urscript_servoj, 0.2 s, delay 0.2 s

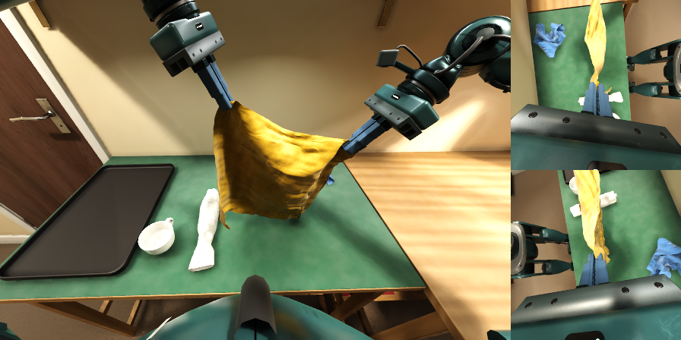R joints 114 63 -96 103 -48 79 -49, 427 -199 1112, -1 59 -80, 100 0 -1, 2. L joints 125 32 -95 88 132 -83 132, 440 55 1200, 1 -42 -91, -95 27 -13, 2. Torso joints 372. Base. Head 0 40. Camera 114 0 1310, 77 0 -64, 0 -100 0
servoj([1.9872, 1.1053, -1.6728, 1.7948, -0.8429, 1.3745, -0.8517]) # right
rq_move(251) # right
servoj([2.1830, 0.5671, -1.6502, 1.5434, 2.3020, -1.4500, 2.3105]) # left
rq_move(250) # left
set_torso([0.372])
set_base([0.000, 0.000, 0.0000])
set_head([0.0003, 0.6973])

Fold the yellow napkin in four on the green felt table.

servoj([2.1275, 0.9550, -1.6989, 1.6794, -0.8966, 1.5600, -0.7668]) # right
rq_move(254) # right
servoj([2.1944, 0.6015, -1.7241, 1.5867, 2.3110, -1.4076, 2.4800]) # left
rq_move(254) # left
